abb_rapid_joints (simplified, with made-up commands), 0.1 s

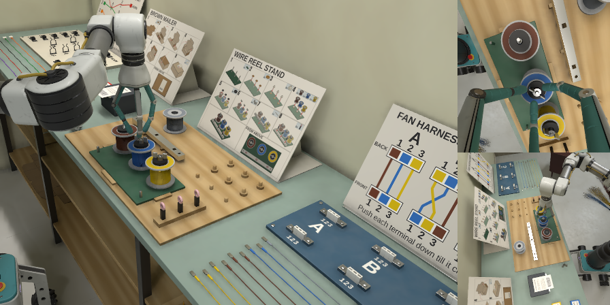R joints 106 46 -88 116 99 -95 107, 553 -159 129, 1 0 -100, 81 -58 1, 30, tips 0 -21 198, 23 11 200, -15 9 198. Torso joints 269. Base. Camera 295 -1312 747, 37 78 -50, 91 -40 5
MoveAbsJ [105.6,45.7,-87.9,116.2,99.1,-95.2,106.7], v10, fine, tool0;
g_MoveTo 30.1;
Set_thumb [0.0,-21.0,198.3];
Set_index [22.7,11.0,199.8];
Set_middle [-15.4,9.5,198.1];
Set_torso [269.4];
Set_base [0.0,0.0,0.0];

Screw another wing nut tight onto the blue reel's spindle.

MoveAbsJ [107.6,40.6,-87.9,118.6,101.7,-94.5,117.6], v300, fine, tool0;
g_MoveTo 57.5;
Set_thumb [0.0,-37.0,199.3];
Set_index [30.2,17.1,199.8];
Set_middle [-28.3,16.8,199.5];
Set_base [0.0,0.1,0.0];
